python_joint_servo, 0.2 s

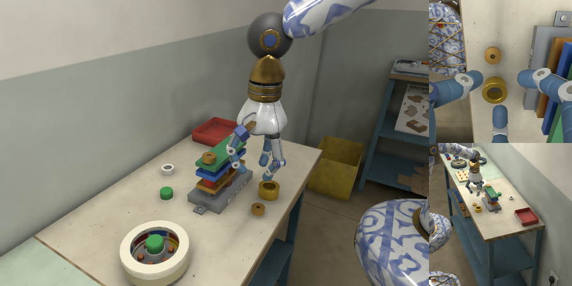R joints -9 12 12 110 -3 58 52, 436 136 107, 1 0 -100, 88 -48 1, 43, tips 0 -30 146, 26 14 147, -26 14 146. Torso joints 466. Base. Camera 252 610 431, 46 -75 -47, -86 -52 0
arm.servo_j([-0.160, 0.209, 0.215, 1.922, -0.059, 1.011, 0.901])
arm.gripper.move(0.043)
arm.move_thumb(0.000, -0.030, 0.146)
arm.move_index(0.026, 0.014, 0.147)
arm.move_middle(-0.026, 0.014, 0.146)
torso.move(0.466)
base.move(0.000, 0.000, 0.000)

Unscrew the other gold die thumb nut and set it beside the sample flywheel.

arm.servo_j([-0.199, 0.214, 0.151, 1.836, -0.045, 1.092, 1.311])
arm.move_index(0.025, 0.015, 0.147)
